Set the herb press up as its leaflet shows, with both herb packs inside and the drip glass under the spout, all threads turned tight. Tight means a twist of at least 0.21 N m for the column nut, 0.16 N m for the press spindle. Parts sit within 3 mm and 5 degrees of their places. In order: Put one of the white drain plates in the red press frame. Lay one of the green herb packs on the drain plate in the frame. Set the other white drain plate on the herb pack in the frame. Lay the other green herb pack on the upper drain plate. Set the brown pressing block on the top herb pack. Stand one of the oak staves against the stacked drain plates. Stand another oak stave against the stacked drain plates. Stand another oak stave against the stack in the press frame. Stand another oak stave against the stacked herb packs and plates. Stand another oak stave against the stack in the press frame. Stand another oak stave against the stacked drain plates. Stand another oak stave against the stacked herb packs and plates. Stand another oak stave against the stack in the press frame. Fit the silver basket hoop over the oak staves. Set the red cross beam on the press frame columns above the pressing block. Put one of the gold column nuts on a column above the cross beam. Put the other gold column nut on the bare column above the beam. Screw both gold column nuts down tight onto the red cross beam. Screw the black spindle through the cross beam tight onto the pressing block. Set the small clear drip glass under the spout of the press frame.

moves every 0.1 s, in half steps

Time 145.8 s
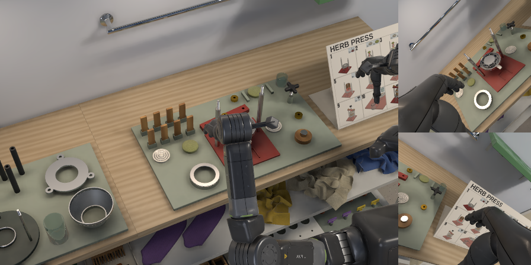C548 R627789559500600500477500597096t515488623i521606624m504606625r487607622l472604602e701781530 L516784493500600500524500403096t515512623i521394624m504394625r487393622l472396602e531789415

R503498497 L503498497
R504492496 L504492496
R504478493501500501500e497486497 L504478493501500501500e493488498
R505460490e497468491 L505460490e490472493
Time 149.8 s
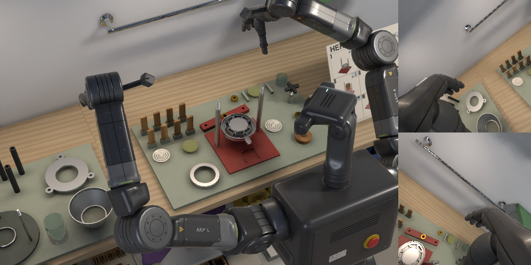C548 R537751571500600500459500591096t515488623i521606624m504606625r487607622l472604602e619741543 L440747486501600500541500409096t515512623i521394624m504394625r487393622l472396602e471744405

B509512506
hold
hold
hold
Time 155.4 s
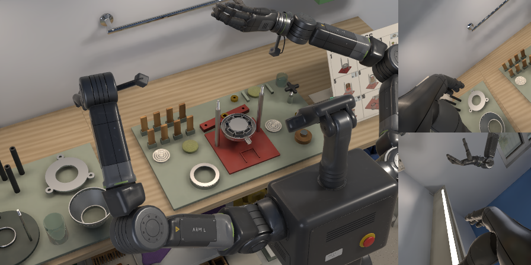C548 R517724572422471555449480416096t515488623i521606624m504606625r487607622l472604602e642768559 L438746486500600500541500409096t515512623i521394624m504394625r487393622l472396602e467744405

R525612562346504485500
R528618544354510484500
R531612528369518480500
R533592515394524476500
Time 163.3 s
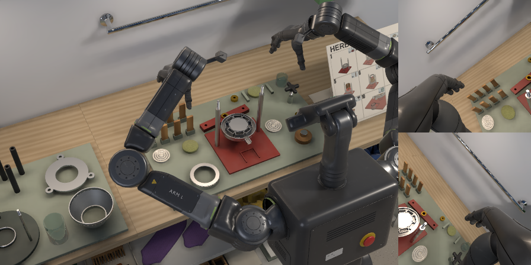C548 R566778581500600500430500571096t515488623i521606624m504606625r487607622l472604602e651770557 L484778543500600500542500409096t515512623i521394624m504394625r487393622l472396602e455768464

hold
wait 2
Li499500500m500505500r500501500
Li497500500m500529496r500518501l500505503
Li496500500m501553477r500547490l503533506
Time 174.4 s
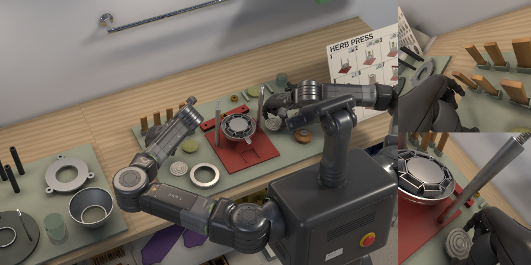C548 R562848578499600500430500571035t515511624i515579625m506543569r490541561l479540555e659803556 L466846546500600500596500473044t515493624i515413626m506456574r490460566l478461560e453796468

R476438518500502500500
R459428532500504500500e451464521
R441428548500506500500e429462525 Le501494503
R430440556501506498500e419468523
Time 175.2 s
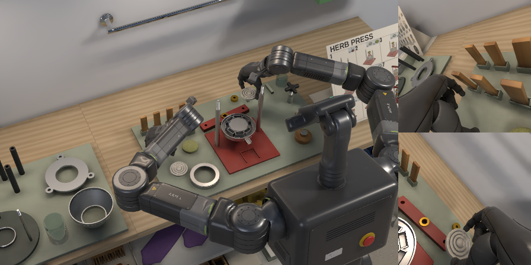C548 R539826597500600499434500575035t515511624i515579625m506543569r490541561l479540555e632792563 L466847546500600500596500473044t515493624i515413626m506456574r490460566l478461560e453795469

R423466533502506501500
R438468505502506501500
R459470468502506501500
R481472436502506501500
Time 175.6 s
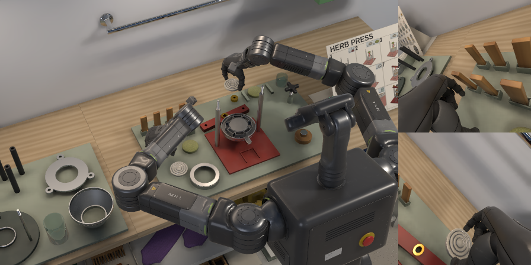C548 R526821600500600499437501577035t515511624i515579625m506543569r490541561l479540555e617788562 L466847546500600500596500473044t515493624i515413626m506456574r490460566l478461560e453795469

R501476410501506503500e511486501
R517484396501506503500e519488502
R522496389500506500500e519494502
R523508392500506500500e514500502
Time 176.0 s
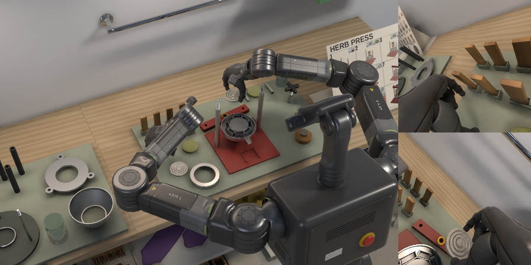C548 R527817580499600501440499580035t515511624i515579625m506543569r490541561l479540555e620786562 L466846546500600500596500473044t515493624i515413626m506456574r490460566l478461560e453795469

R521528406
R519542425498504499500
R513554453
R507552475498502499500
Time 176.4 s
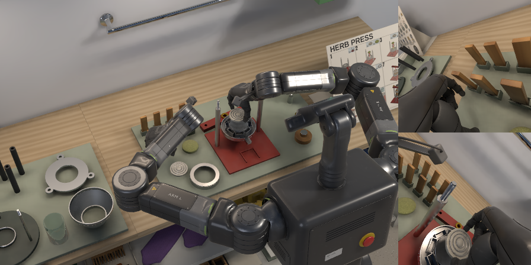C548 R530823566498600501443499582035t515511624i515579625m506543569r490541561l479540555e622789563 L466847546500600500596500473044t515493624i515413626m506456574r490460566l478461560e453795469

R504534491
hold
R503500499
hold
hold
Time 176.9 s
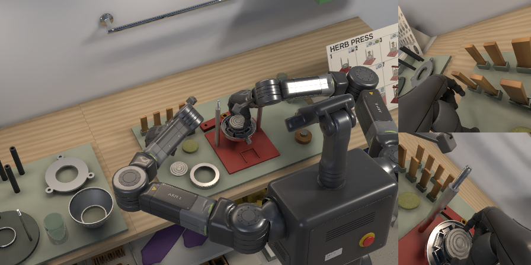C548 R530829564499600500443499582035t515511624i515579625m506543569r490541561l479540555e622792563 L466847546500600500596500473044t515493624i515413626m506456574r490460566l478461560e453795469

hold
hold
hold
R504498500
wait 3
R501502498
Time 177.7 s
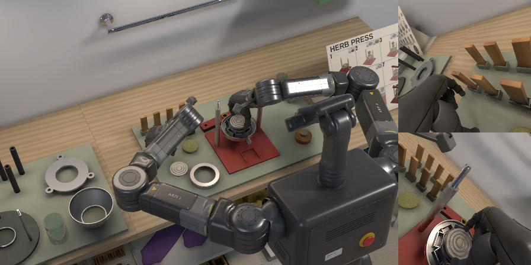C548 R530829564499600500443499582035t515511624i515579625m506543569r490541561l479540555e622792563 L466847546500600500596500473044t515493624i515413626m506456574r490460566l478461560e453795469

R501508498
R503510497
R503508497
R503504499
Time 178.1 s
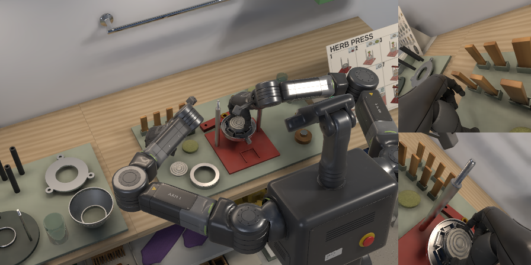C548 R530831564499600500443499582035t515511624i515579625m506543569r490541561l479540555e622793563 L466847546500600500596500473044t515493624i515413626m506456574r490460566l478461560e453795469

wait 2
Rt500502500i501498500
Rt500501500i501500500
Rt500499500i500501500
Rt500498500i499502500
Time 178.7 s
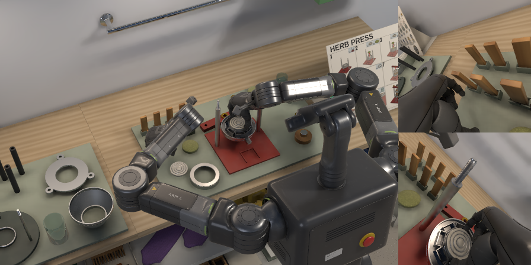C548 R530831564499600500443499582037t515509624i515580625m506543569r490541561l479540555e622793563 L466847546500600500596500473044t515493624i515413626m506456574r490460566l478461560e453795469

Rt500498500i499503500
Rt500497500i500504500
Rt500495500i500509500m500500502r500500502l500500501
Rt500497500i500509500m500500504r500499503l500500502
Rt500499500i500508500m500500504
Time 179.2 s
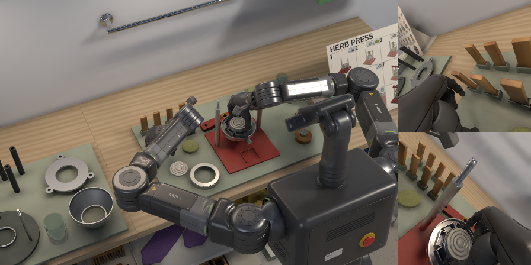C548 R530831564499600500443499582043t515506624i515585626m506543572r490540563l478540557e622793563 L466847546500600500596500473044t515493624i515413626m506456574r490460566l478461560e453795469

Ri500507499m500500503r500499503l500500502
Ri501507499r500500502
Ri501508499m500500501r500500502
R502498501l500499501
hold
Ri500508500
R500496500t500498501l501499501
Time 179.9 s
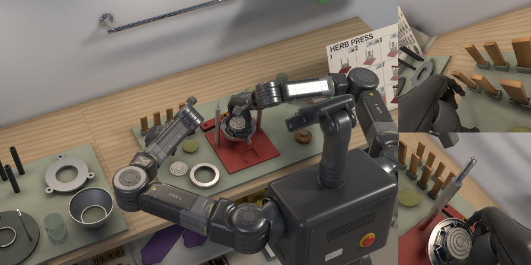C548 R531831564499600500443499582043t515507624i516586625m506543574r490540566l478539559e622793563 L466846546500600500596500473044t515493624i515413626m506456574r490460566l478461560e453795469

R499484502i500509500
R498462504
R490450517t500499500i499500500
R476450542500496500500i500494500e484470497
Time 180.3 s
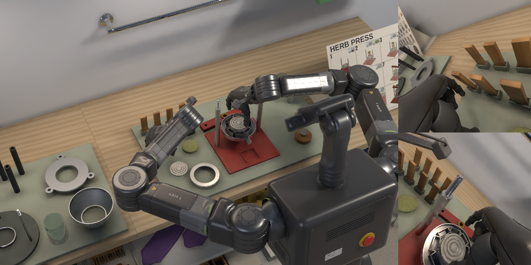C548 R529825566499600500443499582048t515505625i515593625m506543574r490540566l479539560e621791563 L466847546500600500596500473044t515493624i515413626m506456574r490460566l478461560e453795469

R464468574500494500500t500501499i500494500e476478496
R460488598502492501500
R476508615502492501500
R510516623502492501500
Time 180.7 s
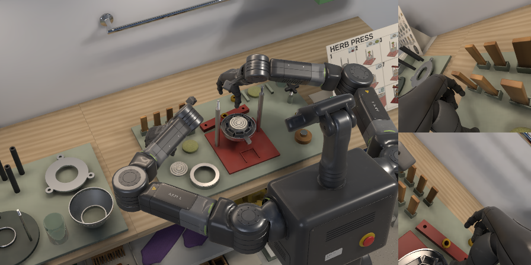C548 R523823583500600500439500579045t515506624i515588625m506543574r490540566l479539560e617788562 L465847546500600500596500473044t515493624i515413626m506456574r490460566l478461560e453795469

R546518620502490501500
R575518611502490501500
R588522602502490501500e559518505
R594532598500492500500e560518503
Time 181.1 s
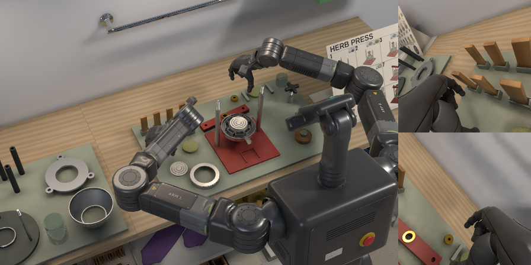C548 R536828607500600500433500574045t515506624i515588625m506543574r490540566l479539560e625792563 L466846546500600500596500473044t515493624i515413626m506456574r490460566l478461560e453795469

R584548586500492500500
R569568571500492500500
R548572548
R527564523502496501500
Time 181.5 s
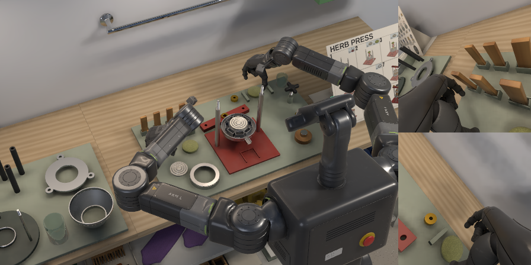C548 R548839619500600500430500572045t515506624i515588625m506543574r490540566l479539560e633798563 L466846546500600500596500473044t515493624i515413626m506456574r490460566l478461560e453795469

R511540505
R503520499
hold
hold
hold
